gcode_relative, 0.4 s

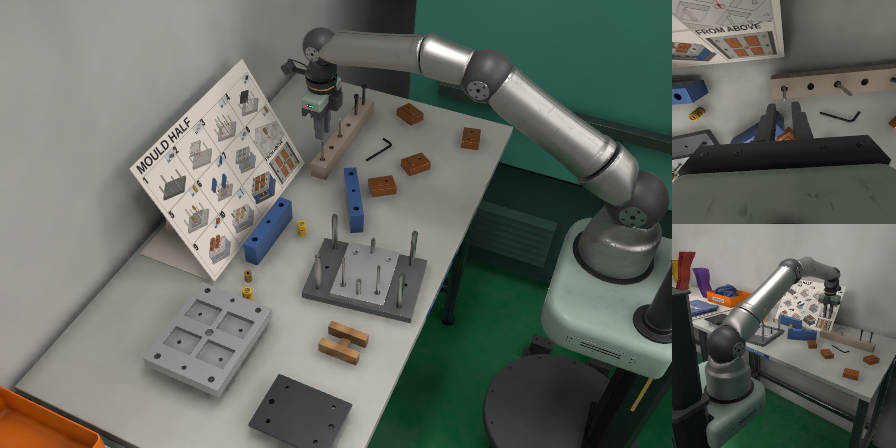R 728 -18 989, 0 0 -100, 0 -100 0, 20. Base. Camera 158 1128 1991, 30 -63 -72, -91 -42 0

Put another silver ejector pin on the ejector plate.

G91 G1 X1.5 Y-1.5 Z-6.2
